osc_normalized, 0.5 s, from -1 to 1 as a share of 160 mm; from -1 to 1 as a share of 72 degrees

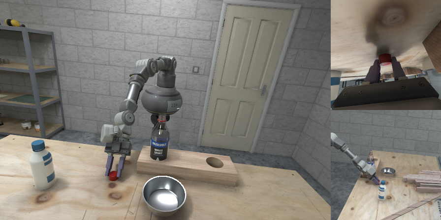R 496 -637 23, 51 -46 -73, 68 74 0, 34. Camera 986 -848 484, -70 63 -34, 65 76 9

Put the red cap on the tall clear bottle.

[0.012, 0.056, 0.308, 0.000, 0.000, 0.000, 0.49]
